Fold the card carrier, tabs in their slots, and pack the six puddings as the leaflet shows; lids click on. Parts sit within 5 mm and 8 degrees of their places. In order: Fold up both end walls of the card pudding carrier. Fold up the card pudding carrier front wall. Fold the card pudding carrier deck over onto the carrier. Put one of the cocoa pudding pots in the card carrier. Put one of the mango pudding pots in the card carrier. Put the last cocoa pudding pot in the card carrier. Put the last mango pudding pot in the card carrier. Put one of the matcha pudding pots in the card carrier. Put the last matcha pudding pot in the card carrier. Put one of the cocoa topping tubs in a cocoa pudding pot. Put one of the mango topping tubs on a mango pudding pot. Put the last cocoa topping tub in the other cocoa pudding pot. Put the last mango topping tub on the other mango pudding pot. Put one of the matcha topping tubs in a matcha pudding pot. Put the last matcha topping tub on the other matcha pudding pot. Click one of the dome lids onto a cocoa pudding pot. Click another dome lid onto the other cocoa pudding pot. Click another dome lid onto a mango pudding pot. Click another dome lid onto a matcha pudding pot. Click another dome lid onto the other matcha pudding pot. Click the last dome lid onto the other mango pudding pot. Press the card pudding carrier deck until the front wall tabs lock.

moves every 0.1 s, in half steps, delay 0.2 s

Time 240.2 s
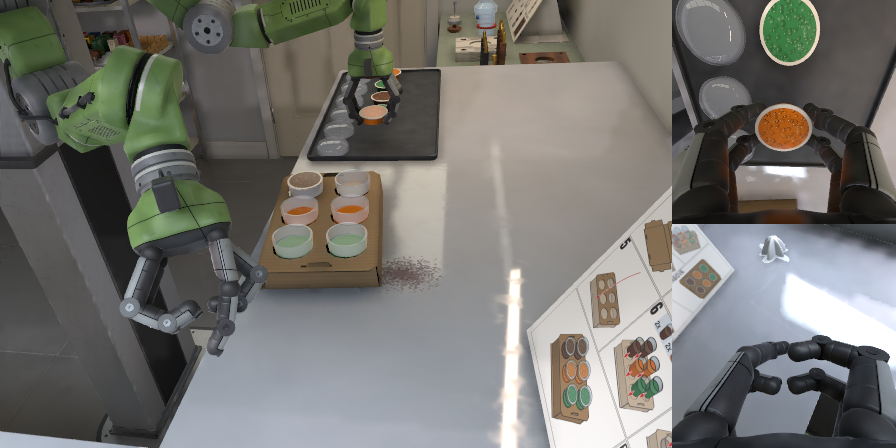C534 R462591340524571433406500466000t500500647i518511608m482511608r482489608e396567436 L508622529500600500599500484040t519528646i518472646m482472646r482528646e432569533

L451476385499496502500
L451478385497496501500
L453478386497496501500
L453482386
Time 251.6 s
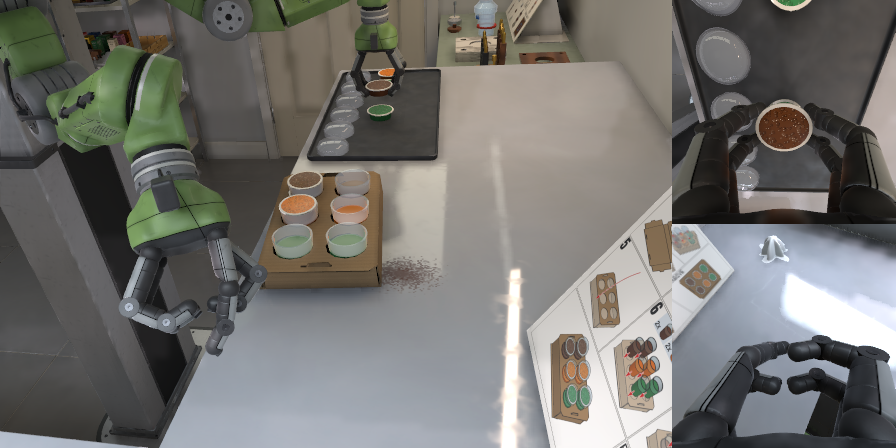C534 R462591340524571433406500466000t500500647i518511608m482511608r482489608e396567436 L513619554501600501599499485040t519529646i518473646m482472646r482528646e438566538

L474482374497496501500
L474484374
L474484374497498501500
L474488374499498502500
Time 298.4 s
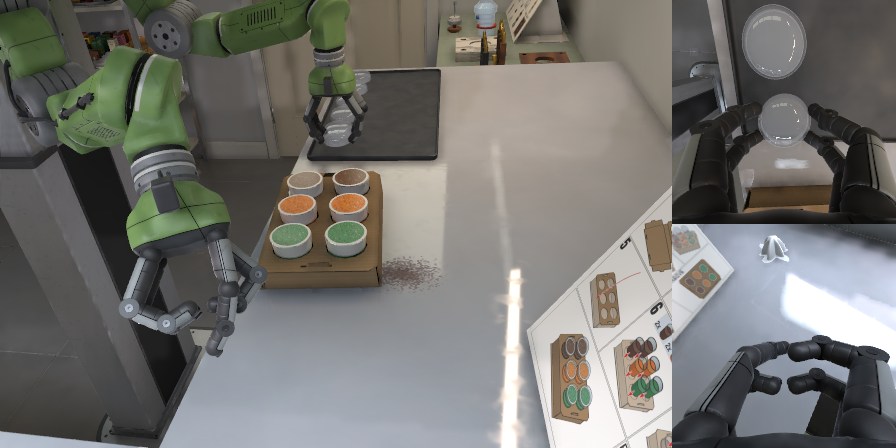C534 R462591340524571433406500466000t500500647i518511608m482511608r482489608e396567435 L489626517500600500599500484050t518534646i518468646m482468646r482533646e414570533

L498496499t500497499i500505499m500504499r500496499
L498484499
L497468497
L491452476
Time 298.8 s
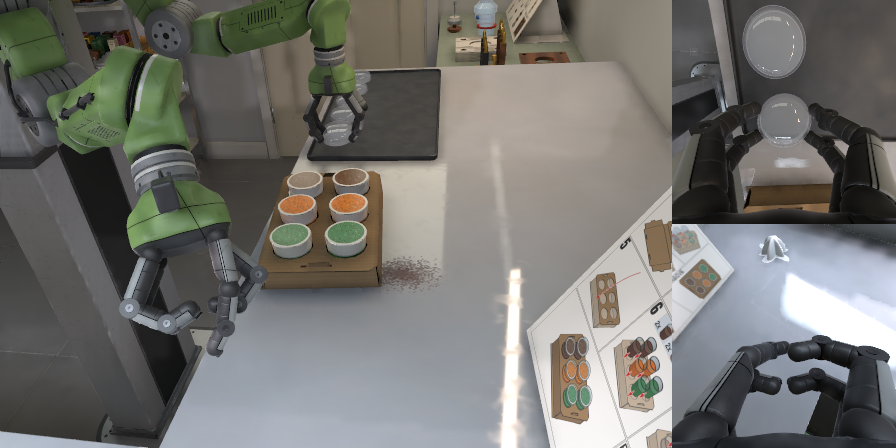C534 R462591340524571433406500466000t500500647i518511608m482511608r482489608e396567435 L489625517500600500599500484051t519534646i518467646m482467647r482533646e414570533

L485442451500496500500t500495499i500506499m500505499r500494499
L479446422500494500500i500507499m500506499r500493499
L474458402500492500500
L471476390
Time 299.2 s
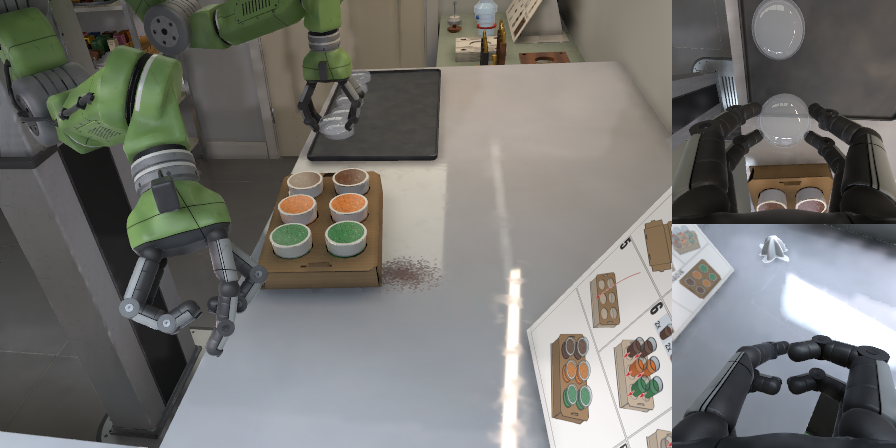C534 R462591340524571433406500466000t500500647i518511608m482511608r482489608e396567435 L487615510501600500599499485050t519534646i518467646m482467646r482533646e415567533

L470488387499496502500
L468494387499496502500t500497500i501506499m501505499r501495500
L468498387m501504499
L471500390497498501500i501505499r501496499
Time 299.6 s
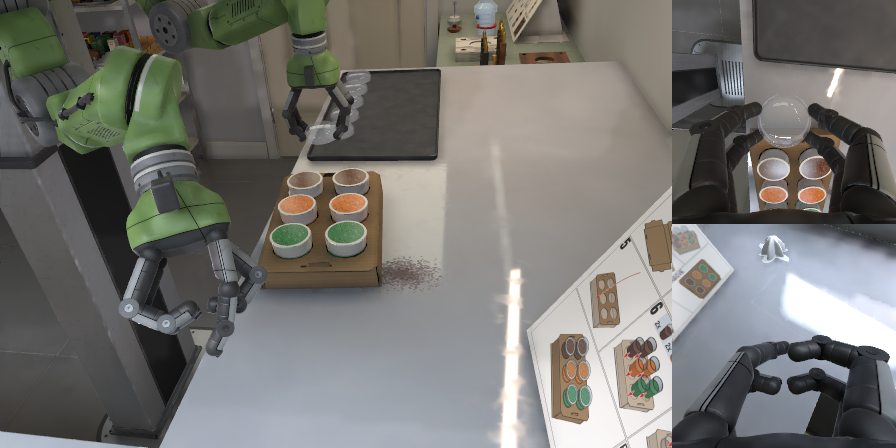C534 R462591340524571433406500466000t500500647i518511608m482511608r482489608e396567435 L482610490501600501599499489050t519534646i518468646m482467646r482533646e419566529

L473500400497498501500i501504499m501503499r501496499
L480498425t499498500i501503500m501502500
L487498452i501503500m501502500r501497500
L492500479i501504500m501503500r501497500
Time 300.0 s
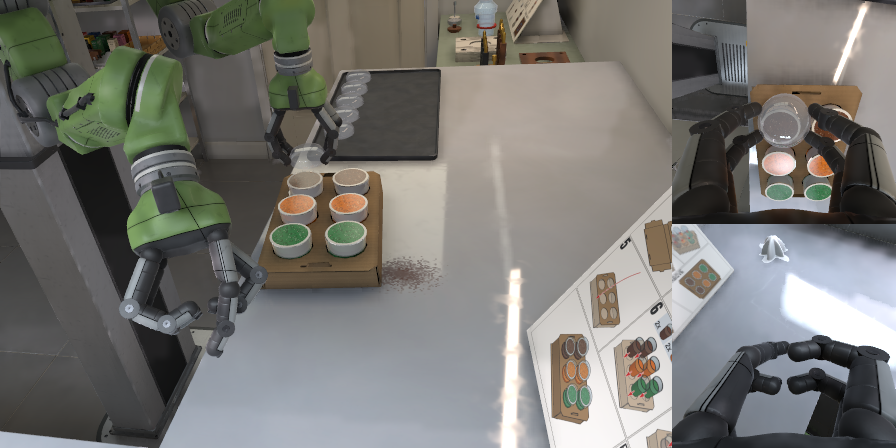C534 R462591340524571433406500466000t500500647i518511608m482511608r482489608e396567435 L476610465500600501600500491050t519534646i518467646m482467646r482533646e425566521

Lt500497499i501505499m501504499
Li501505499m501504499r501496499
Li501505499m501503499r501496499
L498500504499498497500i501505499m501504499r501495499
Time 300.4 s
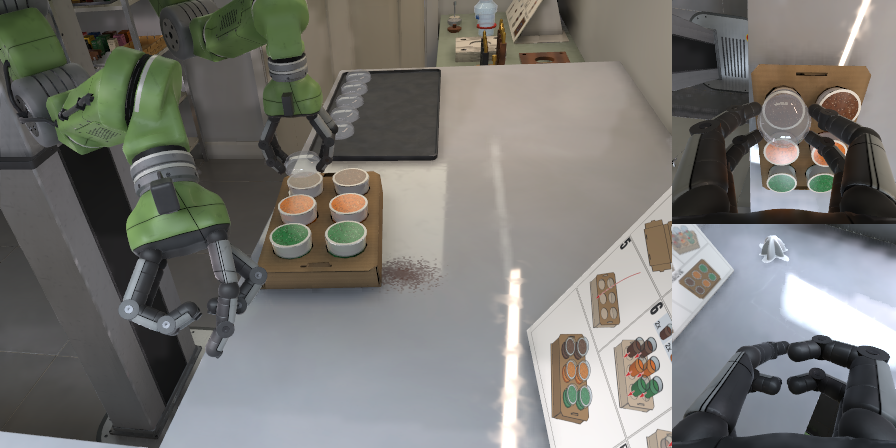C534 R462591340524571434406500466000t500500647i518511608m482511608r482489608e396567436 L475610461500600500600500491051t518534646i518467646m482467646r482533646e426566517

L493500501498498490500t500495499i501507499m501506499r501493499
L486504502498500481500i501508499m501507499r501493499
L483510503497500477500i501508499m501507499r501492499
L483516503497500477500i501507499m501506499r501493499
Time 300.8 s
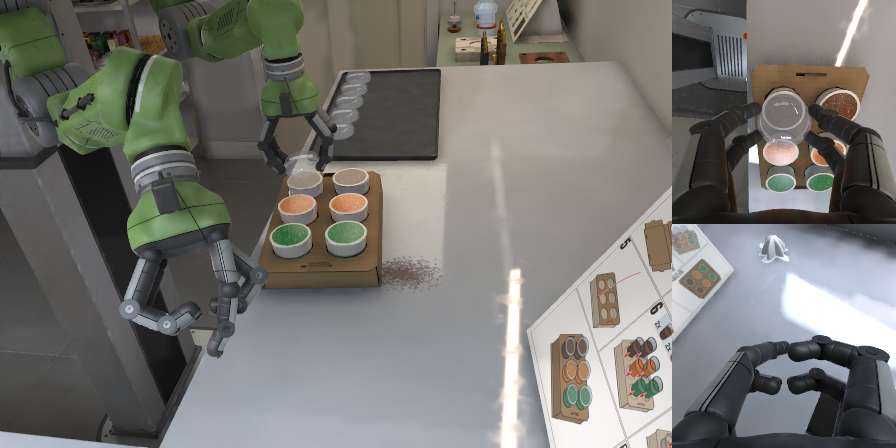C534 R462592340524571434406500466000t500500647i518511608m482511608r482489608e396567435 L474611461504600499600495492050t518534646i518468646m482467646r482533646e425567518

L490522502499500484500i501506499m501505499r501494499
L499528502t500496500i501505499m501504500r501495499
L508520502t500497500i501505499m501504500r501495500
L511508501499500502500t500495499i501508498m501506499r501493499
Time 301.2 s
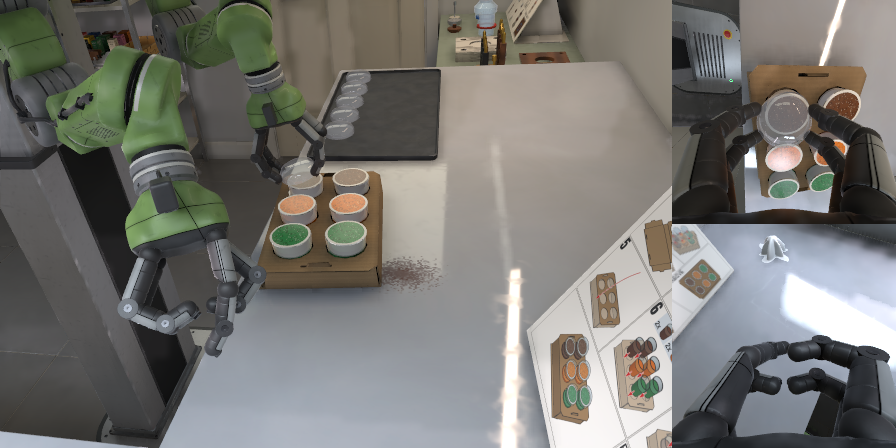C534 R462591340524571433406500466000t500500647i518511608m482511608r482489608e396567435 L472614461518598499598482492050t519534646i518467646m482467646r482533646e420571524

L509500500499500506500t499494499i501510499m501509499r501491499
L506500501501500512500t499492499i501513498m501511498r501488498
L504502502501500516500t499491498i501515497m501513497r501486497
L504504502502500519500i501516497m501513497r501486497
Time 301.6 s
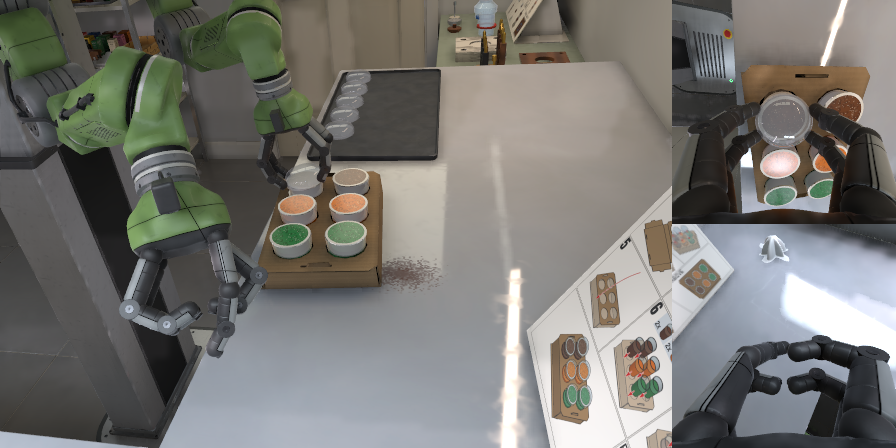C534 R462592340524571434406500466000t500500647i518511608m482511608r482489608e396567435 L474617461515599499599485492053t519535646i518466646m482466646r482534646e420571523

L504506502501500518500i501515497m501513498r501486497
L502506501500500513500i501515497m501513498r501487497
L499506502i501516497m501513498r501486497
L497506501t499490498i501516497m501514497r501486497
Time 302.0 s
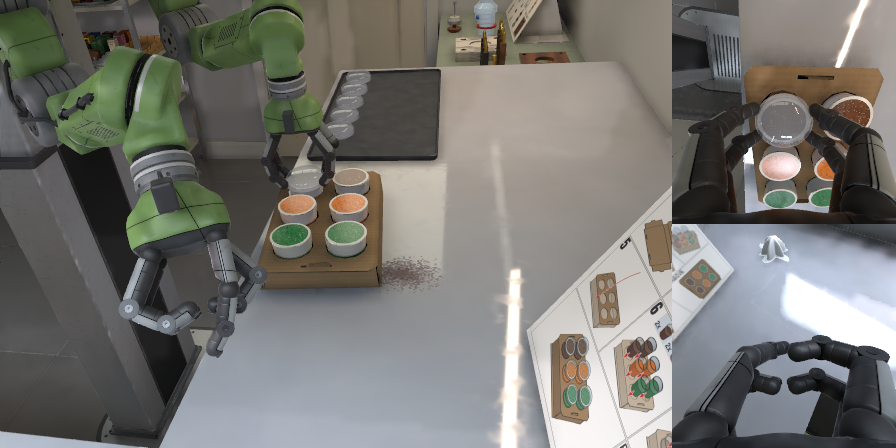C534 R462591340524571434406500466000t500500647i518511608m482511608r482489608e396567435 L475618461502600500600498492053t519534646i518466646m482466646r482534646e425570519

L497506503500500500500i501516496m501514497r501485497
Li501517496m501514497r501485497
L497506501i501516497m501514497r501485497
Li501516497m501514497r501485497
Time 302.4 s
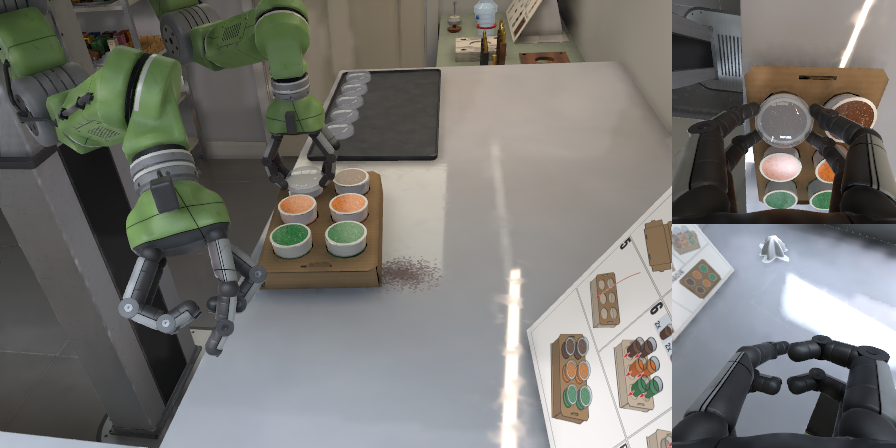C534 R462591340524571433406500466000t500500647i518511608m482511608r482489608e396567435 L475618461500600500600500492053t519535646i518466646m482466646r482534646e426569518

Lt499487497i501520495m501518496r501481495
L497508503t499478494i501532490m501530491r501469490
Lt499476493i501536488m501533489r501466488
L497512501t499476493i501536488m501534489r501466489
L497516501i501536488m501534489r501466489
L497520503i501536488m501534489r501466489
L497524503
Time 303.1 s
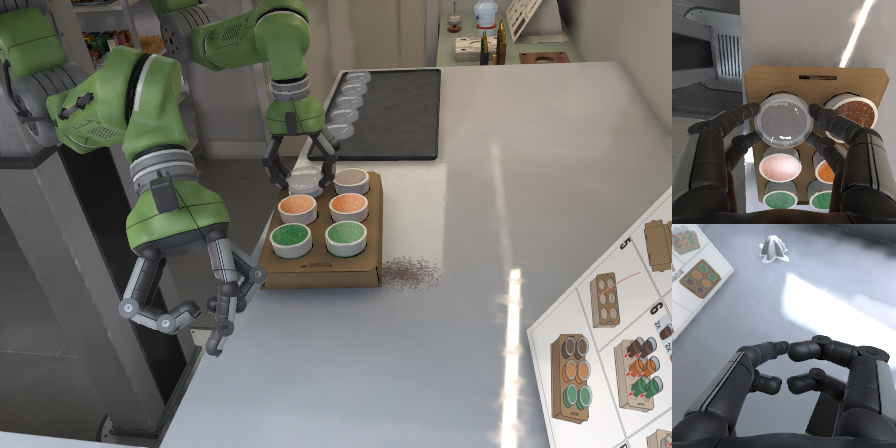C534 R462591340524571433406500466000t500500647i518511608m482511608r482489608e396567435 L475618460501600500600499492051t519534646i518466646m482467646r482533646e426569518

L497528503
L497530501
L497532501
L497530501
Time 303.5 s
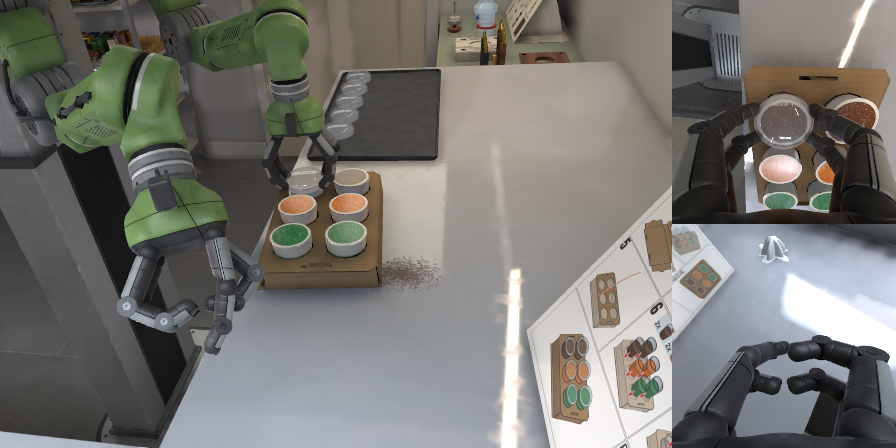C534 R462591340524571433406500466000t500500647i518511608m482511608r482489608e396567436 L475619461501600499600499492051t519534646i518466646m482467645r482533645e426570518

L497522501
L497512501t499479494i500532490m500530491r500470491
L497506501t499484497i500525494m500523495r500477495
L497500501t499488498i500520496m500518497r500481497
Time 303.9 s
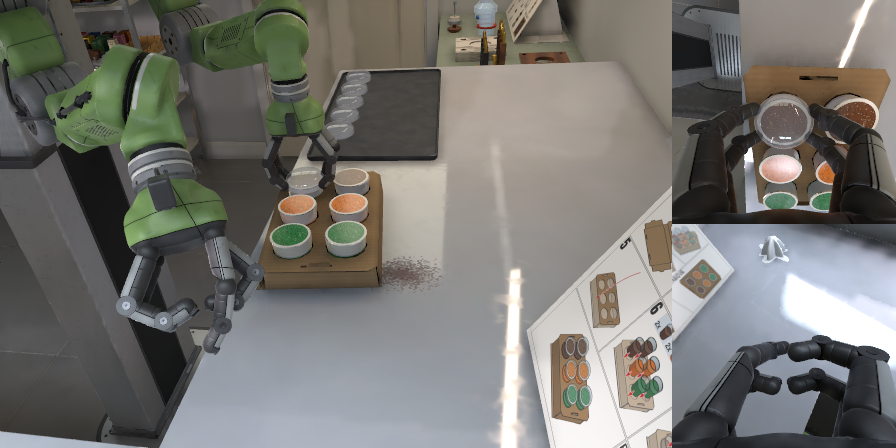C534 R461591340524571433406500466000t500500647i518511608m482511608r482489608e396567436 L475619461501600499600499492051t519534646i518466646m482467645r482533645e426570518

L497496501t499490499i500517497m500515498r500484498
L497494501t499491499i500515498m500513498r500486498
L497492501t499492499i500514498m500512498r500487498
L499488502i500513498m500511498r500488498
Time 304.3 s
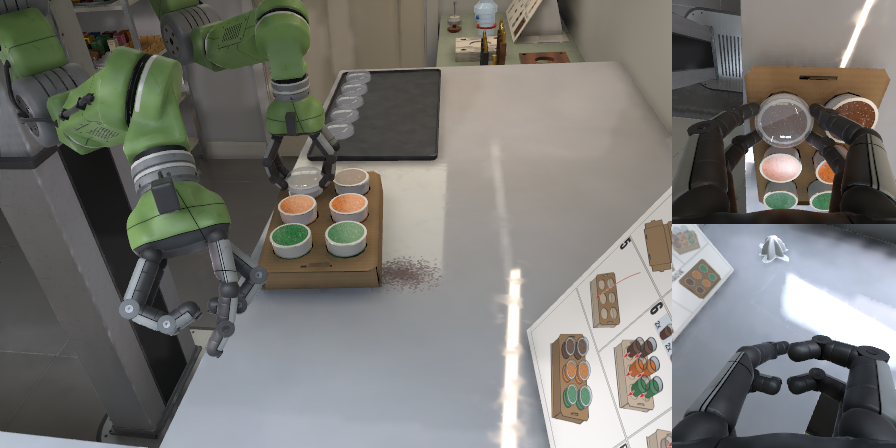C534 R462591340524571433406500466000t500500647i518511608m482511608r482489608e396567435 L475618461500600500600500492053t519535646i518466646m482466646r482534646e426569518

Lt499493499i500512498m500510498r500489498
hold
Li500511498m500509498r500490498
hold
